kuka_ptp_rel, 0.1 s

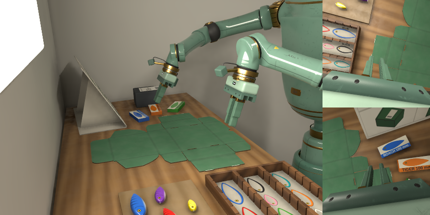R joints 83 37 -90 81 78 -73 74, 641 -236 96, 47 -2 -88, -3 -100 1, 19. L joints 56 41 -44 104 91 -118 81, 542 255 138, 32 -1 -95, -2 -100 0, 17. Torso joints 338. Base. Camera 945 1111 466, -22 -93 -28, -97 25 -7

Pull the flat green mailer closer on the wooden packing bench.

R: PTP_REL {A1 -0.40, A2 -0.33, A3 0.05, A4 -0.81, A5 -0.31, A6 0.58, A7 -0.50}
R: GRIP(12.7)
L: PTP_REL {A1 0.25, A2 -2.91, A3 -0.10, A4 -4.61, A5 -4.83, A6 3.91, A7 -3.89}
L: GRIP(11.3)
